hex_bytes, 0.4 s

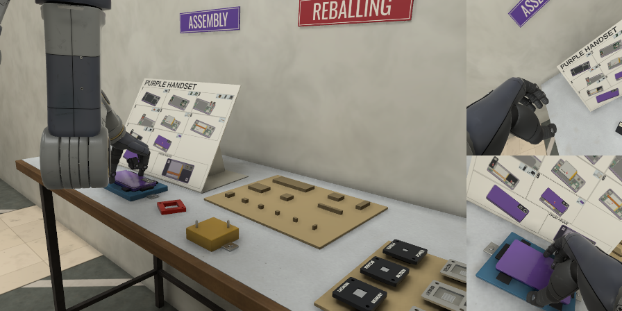R -271 300 934, -14 98 14, 68 0 73, 49, tips 16 0 124, 15 84 126, 7 43 74, -10 41 65, -22 40 57. L -476 -62 1143, 0 100 0, -62 0 -78, 38, tips 15 -21 125, 21 -74 125, 4 -73 125, -13 -73 121, -28 -76 109. Base. Camera 335, 0 25 97, 100 -1 0

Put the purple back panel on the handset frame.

80480D80C8008008006A57F48008038028137FB8008008008008008008027FA8127F97EE80980080080099F800800800800800800800800800800800800800800800800800800
